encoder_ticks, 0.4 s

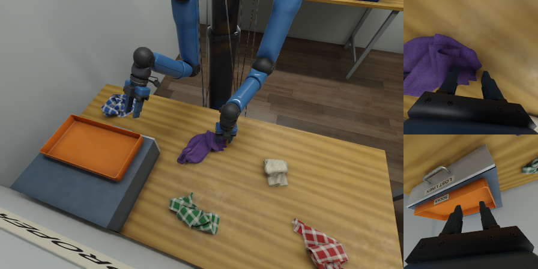R joints 46 -7 144 0 -98 0, 339 -487 256, 43 -44 -79, 72 69 0, 40. L joints -43 15 81 4 -94 34, 409 -106 29, -1 -7 -100, 15 99 -7, 52. Torso joints 728. Base. Camera 900 -262 885, -54 5 -84, 16 99 -4
2576,1967,3682,2050,929,2048,40,1563,2223,2973,2089,974,2438,52,728,0,0,2048

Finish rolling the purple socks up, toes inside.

2576,1967,3682,2050,929,2048,40,1576,2226,2968,2094,979,2425,49,728,0,0,2048
